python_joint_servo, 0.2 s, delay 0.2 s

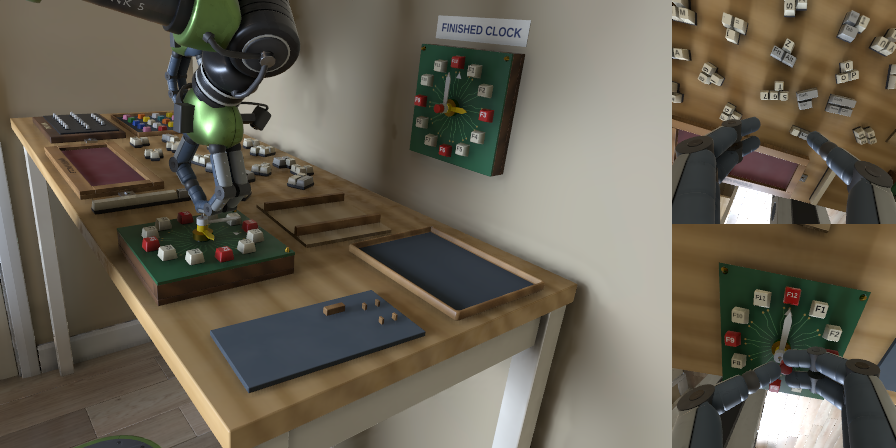R joints 4 -28 104 40 -94 69, 227 -154 893, -7 4 -100, 26 -96 -6, 3, tips 0 -12 129, 12 8 130, -12 8 130. L joints 22 -13 104 40 -95 86, 377 262 955, 0 -1 -100, 26 -97 1, 50, tips 0 34 145, 12 -34 146, -12 -33 147. Torso joints 837. Base. Camera -10 -746 1129, 56 74 -37, 81 -58 6
right.servo_j([0.066, -0.489, 1.815, 0.695, -1.647, 1.202])
right.gripper.move(0.003)
right.move_thumb(0.000, -0.012, 0.129)
right.move_index(0.012, 0.008, 0.130)
right.move_middle(-0.012, 0.008, 0.130)
left.servo_j([0.378, -0.221, 1.822, 0.703, -1.666, 1.502])
left.gripper.move(0.050)
left.move_thumb(0.000, 0.034, 0.145)
left.move_index(0.012, -0.034, 0.146)
left.move_middle(-0.012, -0.033, 0.147)
torso.move(0.837)
base.move(0.000, 0.000, 0.000)

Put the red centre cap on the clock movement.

right.servo_j([0.051, -0.514, 1.823, 0.716, -1.624, 1.130])
right.gripper.move(0.000)
right.move_thumb(0.000, -0.010, 0.129)
right.move_index(0.012, 0.007, 0.130)
right.move_middle(-0.012, 0.006, 0.130)
left.move_middle(-0.012, -0.034, 0.147)
